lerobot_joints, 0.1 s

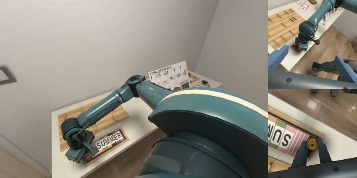R joints 72 34 -98 108 -109 78 -126, 387 -108 36, -1 0 -100, -38 92 1, 24. L joints 48 35 -25 130 -85 87 0, 345 49 337, 3 -79 -61, -98 -15 14, 110. Torso joints 449. Base. Camera 83 -70 570, 50 -65 -57, -79 -61 0
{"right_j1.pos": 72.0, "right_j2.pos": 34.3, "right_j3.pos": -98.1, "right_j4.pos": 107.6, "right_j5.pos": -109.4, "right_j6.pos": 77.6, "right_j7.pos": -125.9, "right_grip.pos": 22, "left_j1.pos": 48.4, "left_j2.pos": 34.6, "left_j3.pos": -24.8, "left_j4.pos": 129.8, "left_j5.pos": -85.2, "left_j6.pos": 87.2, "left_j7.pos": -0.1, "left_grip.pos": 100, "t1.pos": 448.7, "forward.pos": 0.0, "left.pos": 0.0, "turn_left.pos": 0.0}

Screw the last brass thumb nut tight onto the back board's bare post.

{"right_j1.pos": 71.8, "right_j2.pos": 34.4, "right_j3.pos": -97.9, "right_j4.pos": 107.6, "right_j5.pos": -109.5, "right_j6.pos": 77.8, "right_j7.pos": -124.0, "right_grip.pos": 10, "left_j1.pos": 48.4, "left_j2.pos": 34.6, "left_j3.pos": -24.8, "left_j4.pos": 129.8, "left_j5.pos": -85.2, "left_j6.pos": 87.2, "left_j7.pos": -0.1, "left_grip.pos": 100, "t1.pos": 448.7, "forward.pos": 0.2, "left.pos": -0.2, "turn_left.pos": 0.0}
